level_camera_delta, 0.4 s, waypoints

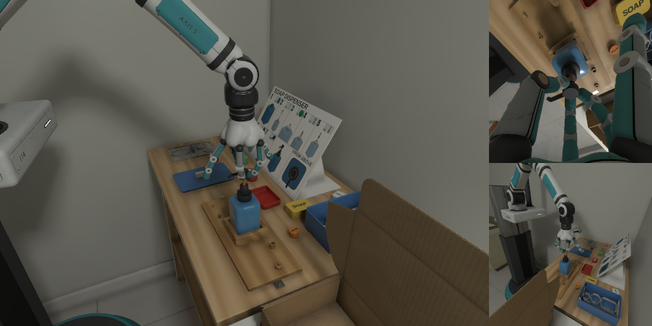R -10 420 701, 0 100 1, 46 1 -89, 18, tips 0 -16 146, 98 -32 141, 10 15 146, -10 14 147, -90 -30 145. Camera 633, -1 49 87, 100 2 0

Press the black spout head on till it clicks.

R498516500500500500486t500527480i502499498m485478483r516478483l501500500
